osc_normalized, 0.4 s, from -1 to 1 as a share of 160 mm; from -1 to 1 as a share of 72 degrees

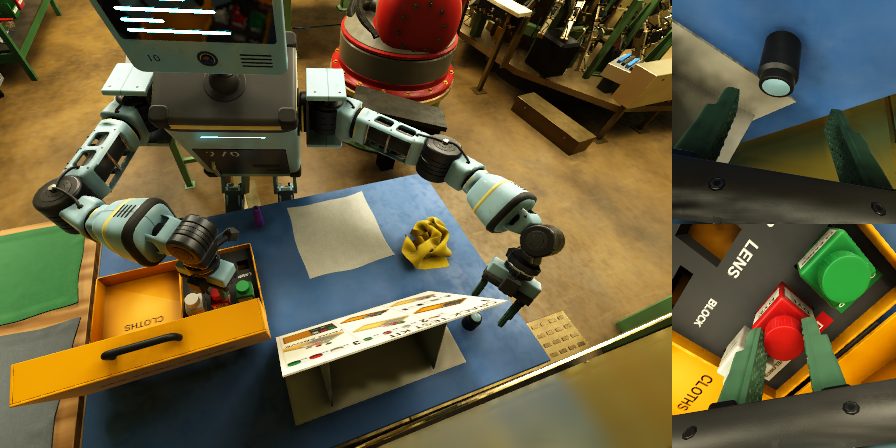R 526 -19 86, 3 -1 -100, 37 93 0, 29. L 595 618 84, 39 -35 -85, 67 74 0, 69. Base. Camera 880 196 812, -60 8 -80, 6 100 6

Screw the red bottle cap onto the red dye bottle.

[0.001, -0.001, -0.003, 0.016, 0.002, -0.478, 0.99, 0.000, 0.000, 0.000, 0.000, 0.000, 0.000, -0.26, 0.000, 0.000, 0.000]
